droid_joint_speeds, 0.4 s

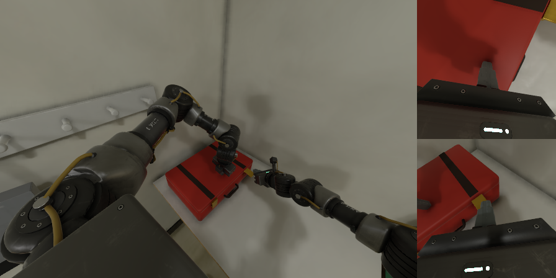R joints 71 1 -103 65 -14 -15 -94, 652 153 930, 48 66 -57, 81 -59 0, 0. L joints 96 30 -124 101 -63 -15 -27, 541 294 921, 20 16 -97, -10 -98 -19, 0. Torso joints 818. Base. Head 38 38. Camera 114 53 1527, 62 49 -61, 62 -79 0

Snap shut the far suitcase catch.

[-0.04, -0.08, -0.02, -0.13, 0.03, 0.05, -0.03, 1.00, 0.00, 0.00, 0.00, 0.00, 0.00, 0.00, 0.00, 1.00, 0.000, 0.000, 0.000, 0.000, 0.00, 0.00]
